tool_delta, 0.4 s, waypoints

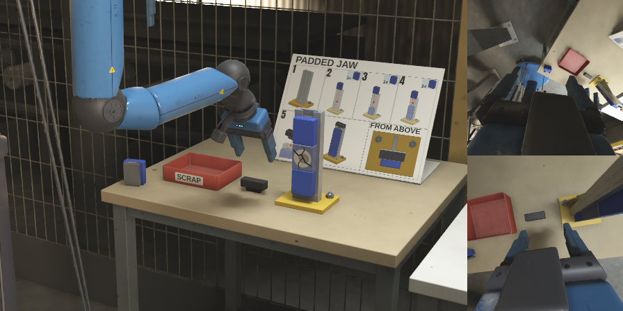R 51 538 1688, 24 87 44, 87 0 -49, 72. L -258 281 1963, 0 100 0, 99 0 -17, 94. Base. Camera 1460, 0 31 95, 100 0 0

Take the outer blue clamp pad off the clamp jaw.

R521596427500500500500 L501500500 B500500500
